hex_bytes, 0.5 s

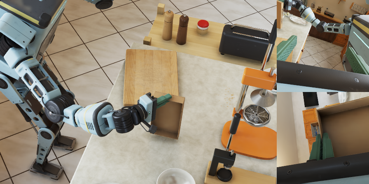R 163 1319 1170, 81 2 59, 0 100 -4, 2. L -44 1267 1761, -30 7 -95, -95 -14 29, 110. Camera 1566, 3 74 67, 100 -4 0

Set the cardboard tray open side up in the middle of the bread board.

360643AD753B7384B1FFF800800800800800800000
